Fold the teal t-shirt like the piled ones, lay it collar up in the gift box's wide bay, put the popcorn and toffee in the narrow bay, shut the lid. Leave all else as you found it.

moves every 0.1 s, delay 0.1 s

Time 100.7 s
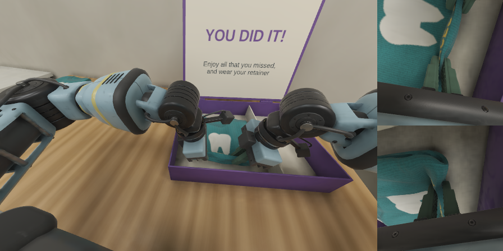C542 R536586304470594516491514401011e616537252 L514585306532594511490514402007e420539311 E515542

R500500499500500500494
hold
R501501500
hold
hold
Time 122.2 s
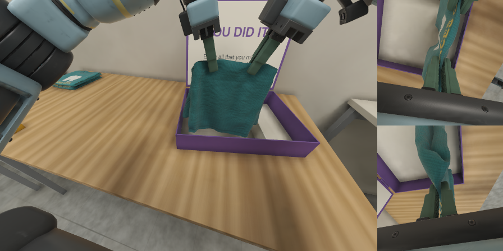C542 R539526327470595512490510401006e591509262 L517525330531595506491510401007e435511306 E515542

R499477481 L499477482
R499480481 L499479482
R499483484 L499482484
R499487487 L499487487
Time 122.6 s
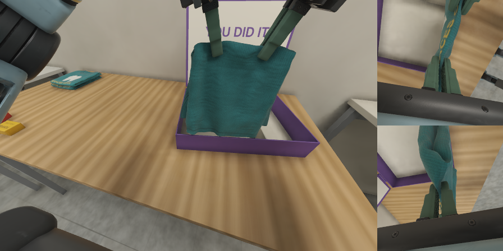C542 R538517319470595513490510401006e592504259 L517516322531595507491510401007e435506303 E515542

R499491492 L499491491
R499495495 L500495495
L500498498
hold
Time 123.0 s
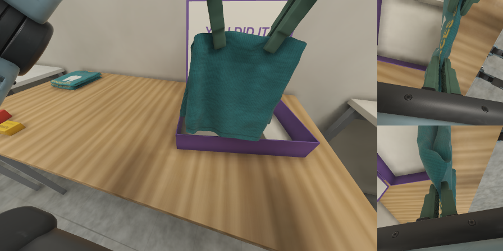C542 R538513316470595512490510401006e593502257 L516512318531595506491510401007e436503302 E515542

R500500500501500500500
hold
hold
hold
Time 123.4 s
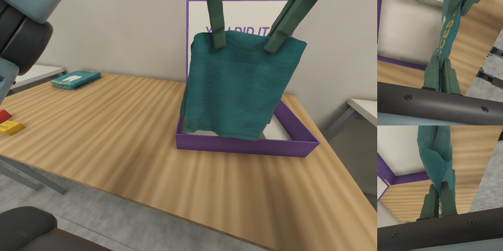C542 R538513316470595513490511401006e593502257 L516512318531595506491510401007e436503302 E515542

hold
hold
R500499501
hold
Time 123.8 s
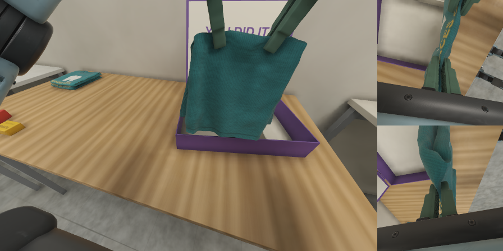C542 R538513316470594513490511401006e593502257 L516512318531595506491510401007e436503302 E515542

R500500500
hold
hold
hold
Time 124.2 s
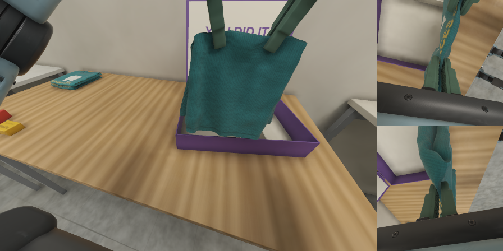C542 R538513316470594513490511401006e593501257 L516512318531595506491510401007e436503302 E515542

B501501500
B501504500
B501507500
B501509500
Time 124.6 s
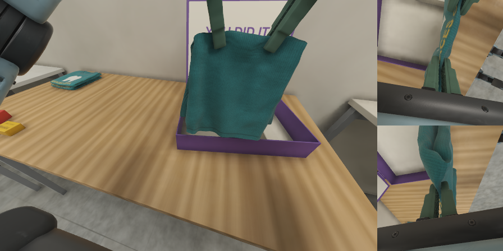C542 R538513316470594513490511401006e593501257 L516512318531595506491510401007e435503302 E515542

B502511500
B503514499
B503517499
B504520499
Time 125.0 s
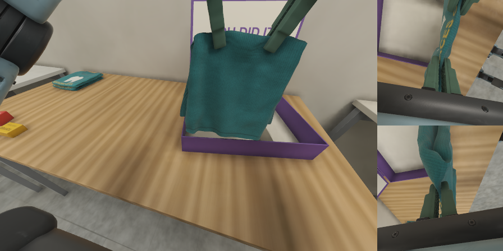C542 R538513316470594513490511401006e593501257 L516512318531595506491510401007e435503302 E515542

B504522500
B504524500
B505526499
B505528499
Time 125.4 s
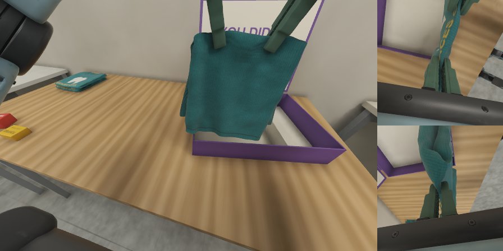C542 R538513316470594513490511401006e593502257 L516512318531595506491510401007e435503302 E515542

B505530499
B506531499
B506533499
B506535499
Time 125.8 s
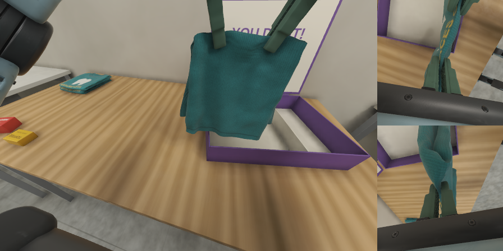C542 R538513316470594513490511401006e593502257 L516512318531595506491510401007e435503302 E515542

B507536499
B507537499
B507538499
B507539499
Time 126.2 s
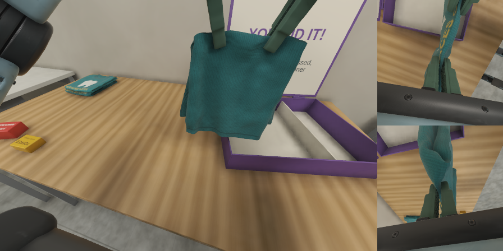C542 R538513316470594513490511401006e595501256 L516512318531595506491510401007e437503301 E515542

B507539499
B507539499
B507540499
B507540499
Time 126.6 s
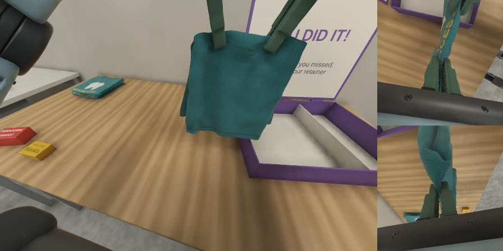C542 R538513316470594513490511401006e593502257 L516512318531595506491510401007e435503302 E515542

B507539499
B507538499
R501500500 B507538499
B507538499
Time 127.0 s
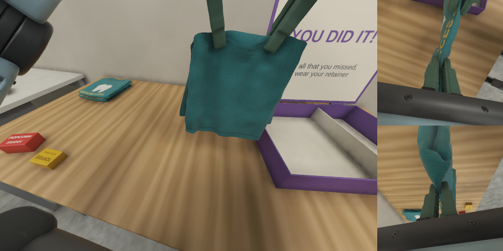C542 R538513316470594513490511401006e593502257 L516512318531595506491510401007e435503302 E515542

B507537499
B506536499
B506534499
B506532499
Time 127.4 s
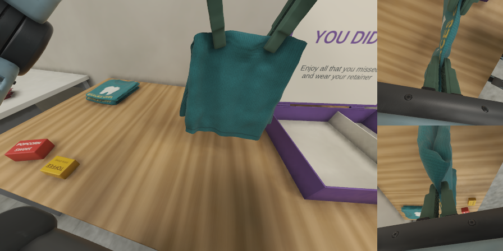C542 R538513316470594513490511401006e593502257 L516512318531595506491510401007e436503302 E515542

B506530500
B505529500
B505528499
B505526499
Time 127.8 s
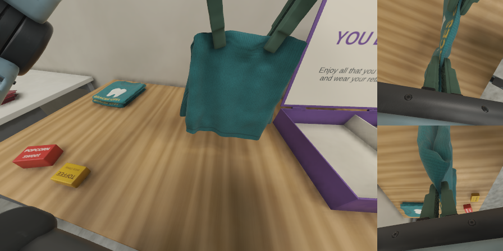C542 R538513316470594513490511401006e594501256 L516512318531595506491510401007e437503301 E515542

B504523499
B503520500
B503518500
B503516500
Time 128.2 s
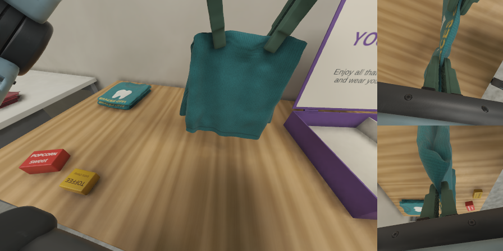C542 R538513316470594513490511401006e593502257 L516512318531595506491510401007e436503302 E515542

B503513499
B502510499
B501508500
B501505500
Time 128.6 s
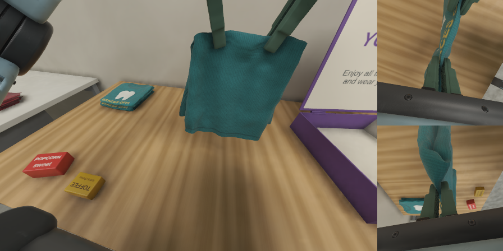C542 R538513316470594513490511401006e593501257 L516512318531595506491510401007e435503302 E515542

B501503500
hold
hold
hold
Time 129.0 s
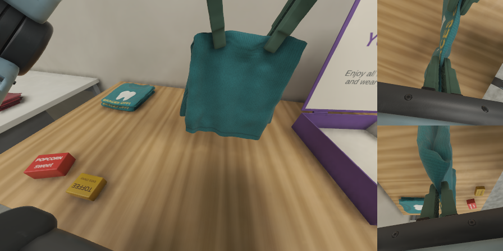C542 R538513316470594513490511401006e593501257 L516512318531595506491510401007e435503302 E515542

hold
hold
Le504508504
Le508511506
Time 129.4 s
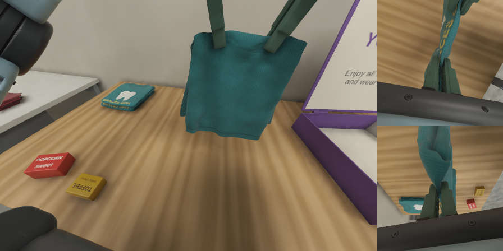C542 R538513316470594513490511401006e593502257 L516512318531595506491510401007e436504303 E515542

L500501500e506510505
L499501499e503506503
R500501499500498500500 L498502498501499499500
R500503499499496500500 L498503497500497499500
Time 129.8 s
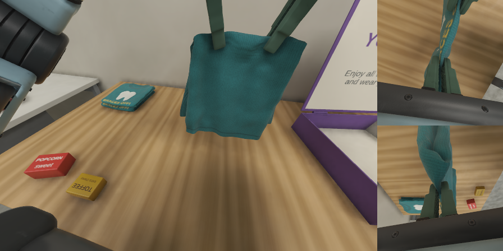C542 R538513316470594513491511401006e593502257 L516513318531595507491510401007e437508304 E515542

R499504499499494500500 L498504495499495500500
R497506499499492500500 L498505493499492500500
R497507498499490500500 L497507491499490500500
R496508498498488500500 L496508489499488500500
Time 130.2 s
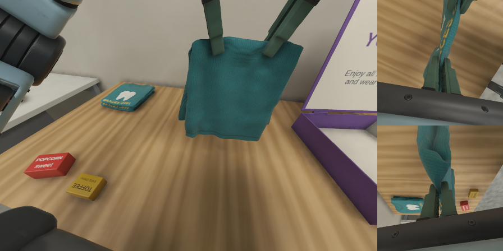C542 R537516315469595508502509400006e592504258 L515515315531595509502509400007e435508305 E515542

R495508499498487500500 L496508488498487500500
R495509499499487499500 L497508489498487500500
R496508499499486499500 L498508489499486500500
R495508499499486499500 L498508489499486500500
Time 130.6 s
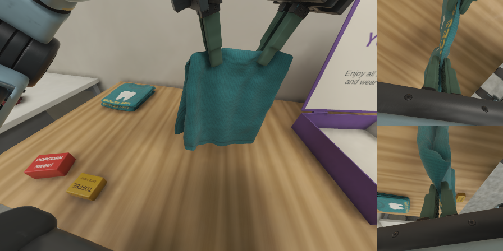C542 R535519315469595499523507403006e590506261 L513519310529595513523507403007e432509305 E515542

R495508499498486500500 L498507490498486500500
R495508500498486500500 L499507490498486499500
R495508500499486499500 L500508490499486499500
R495507500500486499500 L500508491499486500500
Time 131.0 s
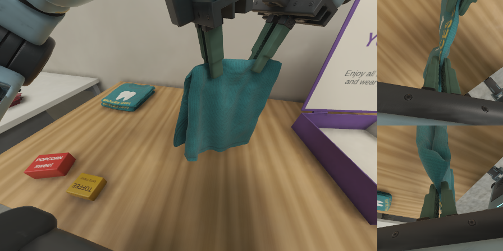C542 R533523315470595490543504410006e586508264 L513522305526595517543505410007e431508305 E515542

R495507501499486499500 L500507491499486500500
R495508502499485499500e488499503 L501506491499485499500
R494507501499485499500e487495502 L501506492499485499500
R494506501499486500500 L502506493499486500500
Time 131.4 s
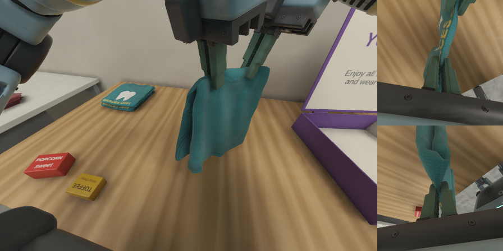C542 R530526315474595483562503421006e580508266 L513525302523595521562503421007e431507304 E515542

R494506501500486500500 L502506493499486500500
R495506501500485499500 L502506493499485499500
R494506501500485499500e486496502 L503506493500485499500
R494507501499485499500e485493500 L503506494500485500500
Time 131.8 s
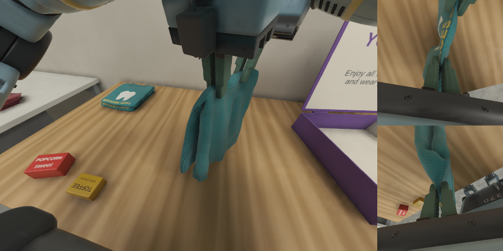C542 R528529316479595477578502437006e575508268 L514528299518595525578502437007e433505303 E515542

R495506500499485499500e485492499 L503505494500485500500
R494505500500485499500e485492499 L503506494499485499500
R494505501500485499500e483492499 L504505495499485499500
R494505501500486500500e484493500 L504504496500486500500
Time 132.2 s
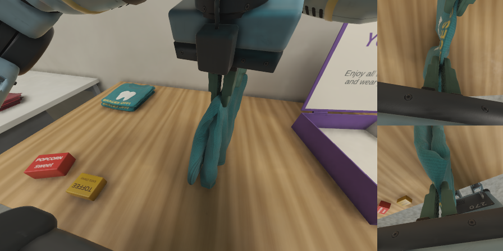C542 R525531316486595472590500456006e567505268 L515531296513595528590500456007e437502302 E515542

R495504501500488500500e487495499 L504504497500488500500
R496503500500490500500e489496499 L503503498500490499500
R496502500500492499500e490497499 L502502499500492499500
R498501501500495499500e493498498 L502501499500495500500
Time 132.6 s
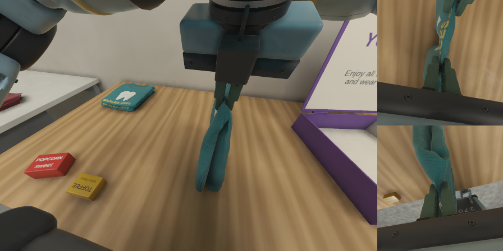C542 R523533316491595470596500471006e562503268 L517532295509595530596500471007e439501301 E515542

R499501500500497500500 L501501499500497500500
L501501500
hold
hold
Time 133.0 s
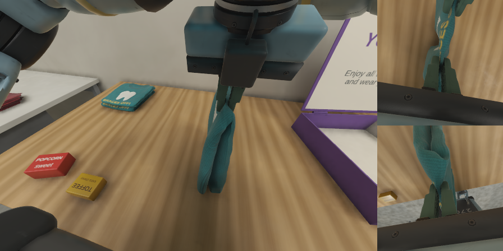C542 R523533316492595470596500473006e562503268 L517532295508595530596500473007e440500300 E515542

hold
hold
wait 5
L499499500
R500500501501501500500 L498499500500501501500
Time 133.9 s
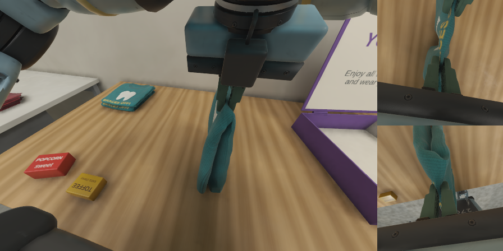C542 R523533316492595470596500473006e562503268 L517532295508595530596500473007e440500300 E515542

R500499501501502501500 L498500500500502501500
R501499501500503501500 L498500501500504501500
R501499501500505502500 L497499502500506501500
R501499501501507502500 L496499503501506502500
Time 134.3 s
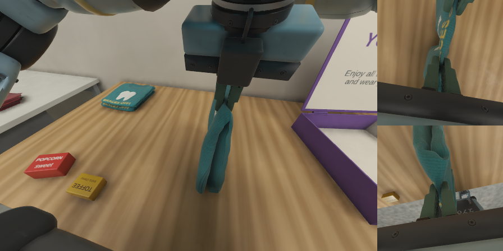C542 R523533317489595471595501469006e563502267 L516532296508595529595501469007e439501301 E515542

R501499501501508502500 L496499504501508503500
R502499502501509503500 L495499505501509503500
R502499503501511503500 L494499507501510503500
R502499503502512503500 L494499507502511503500e492501501
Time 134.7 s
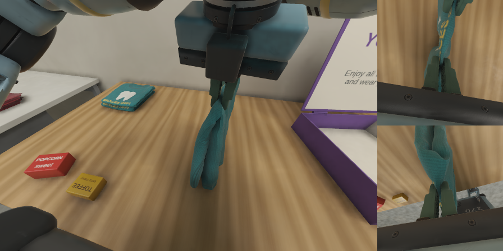C542 R524533318482595475590505457006e569502266 L514532298509595530590505457007e437502302 E515542

R502498503502511503500 L495499507502511503500e492500500
R503498503502511504500 L495499507502511503500
R502499504502511504500 L495499509502512503500
R502499505502511503500 L495499511502512503500
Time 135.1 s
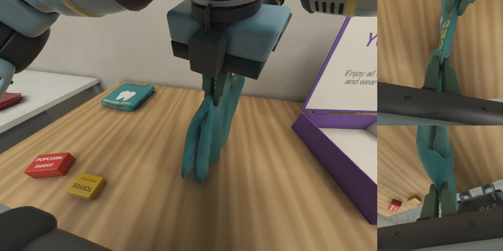C542 R525532319475595480582510444006e574501265 L512531300509595531582510444007e435502302 E515542

R502499506502512503500 L495499512502511503500
R503499507503512503500 L496499512503511503500
R503499507503511503500 L497499513503512503500
R503499507503511503500 L497500513503512503500
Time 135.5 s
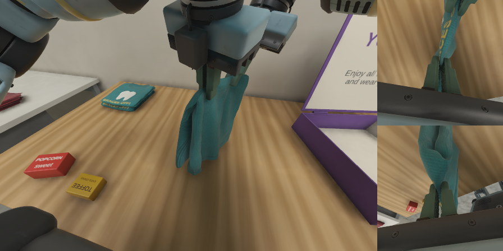C542 R526532322467594490569517430006e580500262 L510531306511594533569517429007e431505303 E515542

R503499507503512503500 L497500513503511503500
R503500506503512503500 L497500513504511502500
R503500505504511503500e516503495 L497500512504511502500
R503500504504511503500e517507497 L497500511504511503500
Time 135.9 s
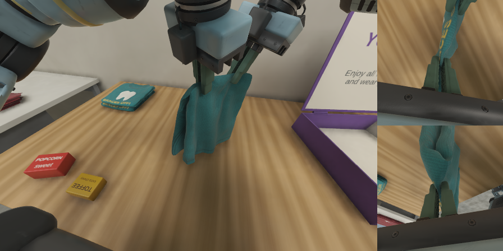C542 R527532324462593501555523420006e586501260 L509531312513593536555523420007e429507304 E515542

R502500503504511503500e517507496 L498500511504511503500
R502500503505511503500 L498500511505512503500
R502500503505512502500e515504494 L498500510505512502500
R502500502505512502500 L499501510505511502500
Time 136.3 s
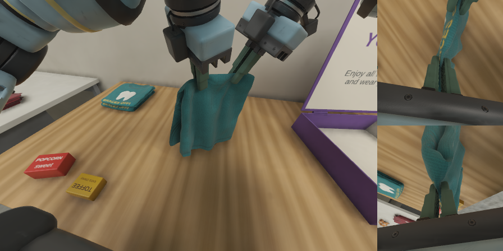C542 R528532326460590514539531413006e593503257 L508531317516591539539531413006e426509305 E515542

R502501503505511502500e512504495 L499501511505511502500
R503500504505511502500e511505496 L499501512505512502500
R502501505504511502500e509506498 L499501514505512501500
R502501506504512501500e506502497 L500501515505511501500
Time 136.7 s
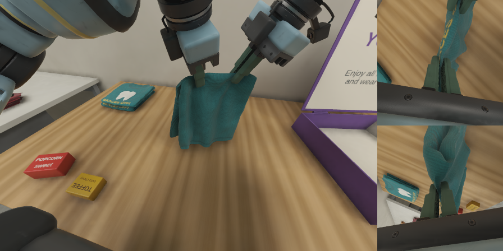C542 R529532327461588526525537411006e597504256 L508531321520588542525537410006e424510305 E515542

R502502508505512501500e505500497 L500502516504511501500
R503502509505511501500e504501498 L501502517504511501500
R503502509504510501500e502504501 L502502518505511500500
R502503509504510500500e501504501 L502503517504510500500
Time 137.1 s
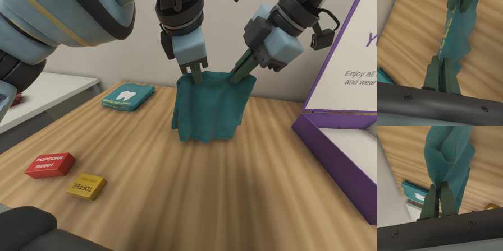C542 R530533331466585540507545411006e599506255 L508532329527585544507544411006e420515306 E515542

R502502509504509500500 L501502515504509500500
R502501507503508500500 L501502513503508500500
R501501506502506500500 L501501511502506500500
R501501505502504500500 L501501509502504500500
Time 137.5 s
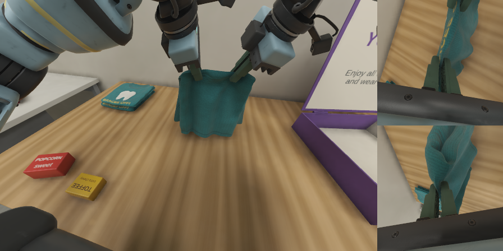C542 R531533334471583548496549413006e599505255 L509533336533583544495548413006e419517307 E515542

R501501504501503500500 L501501506502503500500
R501500502501502500500 L501501503501502500500
R500500501
R500500500500501500500
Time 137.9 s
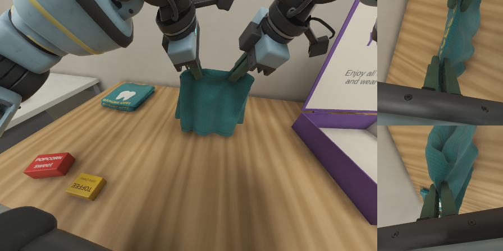C542 R531534336473582550492550414006e599505255 L509533338535582545492550414006e418518307 E515542

hold
hold
hold
hold
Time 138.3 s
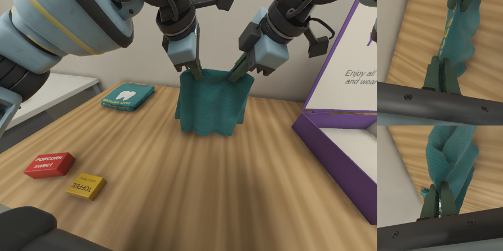C542 R531534336474582550492550414006e598505255 L509533338535582545492550414006e418518307 E515542

hold
hold
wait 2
R500501499 L500501500
R501502499 L500502500
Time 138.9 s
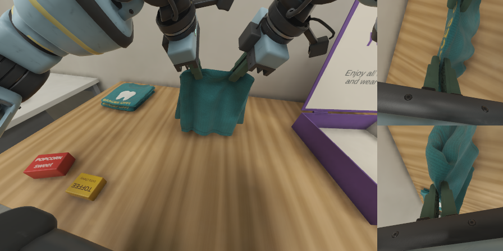C542 R531534336474582550492550414006e598505255 L509533338535582545492550414006e418518307 E515542

R501505498 L500504499
R500507497 L500506498
R499508496 L500508496
R500509495 L500509495
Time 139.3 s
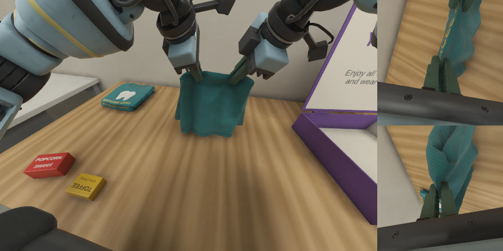C542 R531536335474582550492550414006e600506254 L509535337535582545492550414006e418519307 E515542

R500510493 L499510493
R500511491 L499511491
R499510488 L499510488499500500500
R499509485499500500500 L499509485
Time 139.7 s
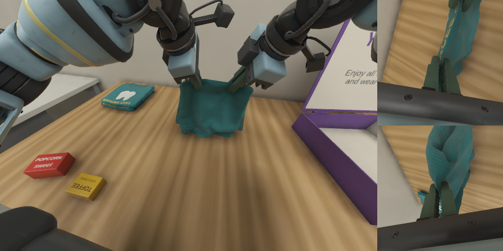C542 R531541331474582550492550414006e603507253 L509540334535582544492550414006e416521307 E515542

R499508482498500500500 L499508482498501500500
R499508481497500500500 L499507481497501500500
R499508481497500500500 L498508481497500501500
R498509482497500500500 L499509482497500501500e497498499
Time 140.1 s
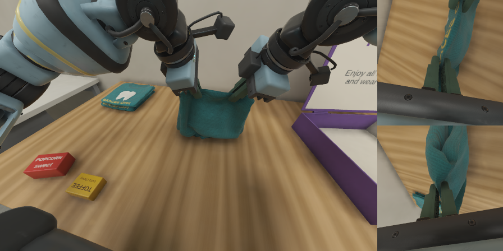C542 R531544324474584548492548412006e606507251 L508543326535584542492547412006e415522308 E515542

R498510483497500500500 L499510483497500500500
R499510483497500501500 L499509483497500500500
R499511483497500501500 L499510483497500501500
R499511484497500500500e505499495 L499511483497500501500
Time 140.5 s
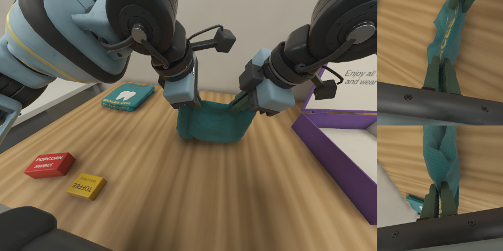C542 R530549316473585544492544411006e608508249 L508548318535586538492543410006e415523307 E515542

R499511484496500500500 L499512484496500500500
R499511484496500500500 L498512485496500500500
R499514485496500500500 L499512485497501500500
R499514486496500500500 L499513485497501500500
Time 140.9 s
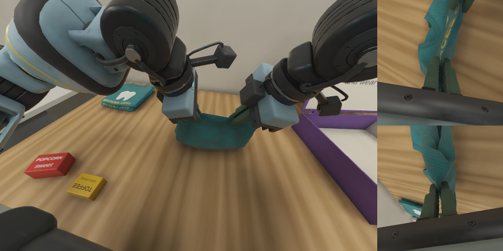C542 R529554309473588540492539408006e610509248 L507553311534588534492539408006e414525308 E515542

R499513486496500500500 L499513486496500501500
R499513486496500501500 L499514486496500501500
R500514486496501501500 L499514486496500500500
R499515486496500500500 L499514486496500500500
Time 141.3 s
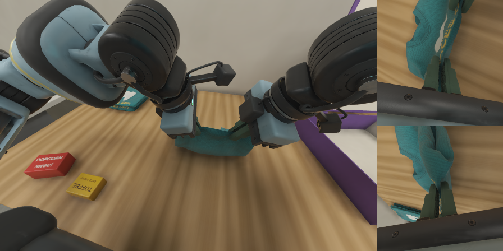C542 R528560303472589535491534406006e611511247 L506559305534590529491534406006e414528309 E515542

R499514486496500500500 L499514486496500501500
R499514486496500500500 L499514486496500501500
R499514486497500500500 L499514486496500500500
R499514487497500500500e502502499 L499515486496500500500
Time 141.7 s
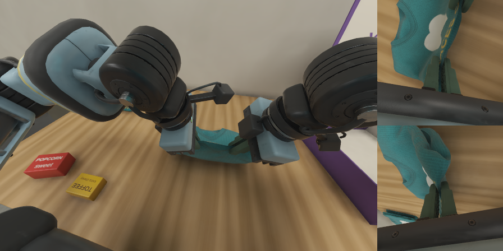C542 R528566297472591530491529405006e612513247 L506565299533591524491528404006e415531309 E515542

R499514487496500501490e502502499 L499514487496500500500
R499514487496500501500 L500514487496501500500
R499515486496500500500 L499514487496501500500
R499515486496500500500 L499515486496500501500
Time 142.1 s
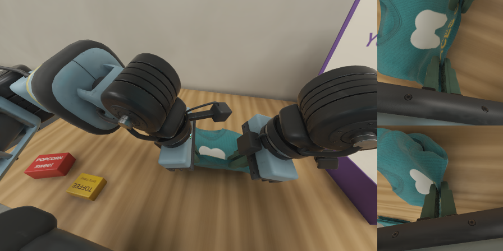C542 R527573291471592525491524403005e613514247 L505572293533593518490522403006e415534310 E515542

R499514487495500500500 L499515486496500501500
R500514487495500501500 L499514487496500500500e502505500
R499514487496500501500 L499513488496500500500
R499512489496500500500 L499511489496500500500
